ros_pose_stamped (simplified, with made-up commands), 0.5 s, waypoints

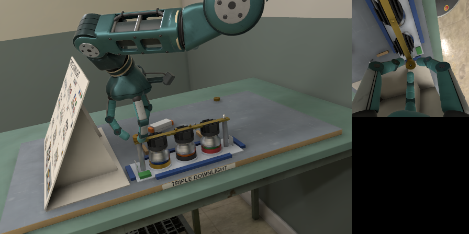R 350 387 939, 0 0 -100, -75 66 0, 33, tips 0 -25 153, 22 12 153, -22 12 152. Base. Camera -315 391 1219, 92 -14 -36, -19 -97 -11
pose: {position: {x: 0.3502, y: 0.3869, z: 0.9392}, orientation: {x: 0.414, y: -0.910, z: -0.001, w: 0.002}}
gripper: {position: 0.0331}
thumb: {thumb_x: 0.0000, thumb_y: -0.0247, thumb_z: 0.1525}
index: {index_x: 0.0215, index_y: 0.0124, index_z: 0.1527}
middle: {middle_x: -0.0216, middle_y: 0.0125, middle_z: 0.1523}
base: {forward: 0.0000, left: 0.0000, turn_left: 0.000}

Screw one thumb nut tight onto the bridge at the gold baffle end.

pose: {position: {x: 0.3503, y: 0.3858, z: 0.9365}, orientation: {x: 0.562, y: -0.827, z: 0.000, w: -0.002}}
index: {index_x: 0.0216, index_y: 0.0120, index_z: 0.1528}
middle: {middle_x: -0.0219, middle_y: 0.0122, middle_z: 0.1531}
base: {forward: 0.0001, left: 0.0000, turn_left: 0.000}
